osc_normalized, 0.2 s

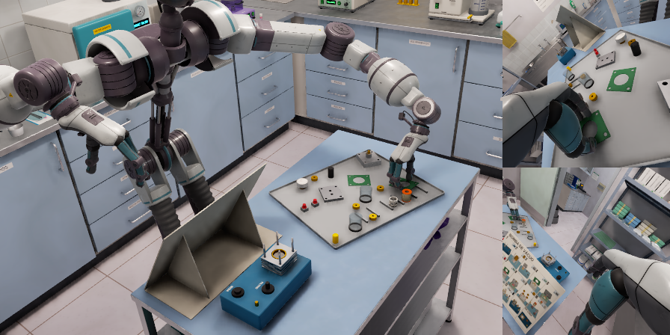R 447 -499 465, -1 1 -100, 94 35 0, 119, tips 21 -14 152, 30 130 154, 6 130 155. L 699 429 29, 11 -2 -99, 8 100 -1, 46, tips 21 -24 153, 34 -89 154, 9 -93 154. Base. Camera 1390 -997 1075, -60 60 -53, 74 67 -8

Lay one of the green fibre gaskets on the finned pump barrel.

[0.000, 0.000, 0.000, 0.000, 0.000, 0.000, -1.00, 0.000, 0.000, 0.000, 0.000, 0.000, 0.000, 0.000, 0.000, 0.000, 0.000, 0.000, 0.000, 0.000, 0.000, 0.000, 0.47, 0.000, 0.000, 0.000, 0.000, 0.012, 0.001, 0.000, 0.000, 0.000, 0.000, 0.000, 0.000]
